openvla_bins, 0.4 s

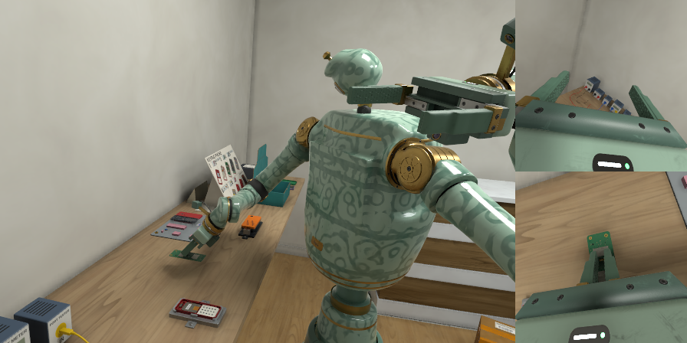R -230 256 1125, -67 67 32, 23 -22 95, 12. L 143 -70 374, -94 9 -32, -33 -40 86, 110. Base. Camera 608, 6 -97 -24

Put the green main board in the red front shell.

151 147 59 128 128 128 22 128 128 128 128 128 128 255 128 128 128
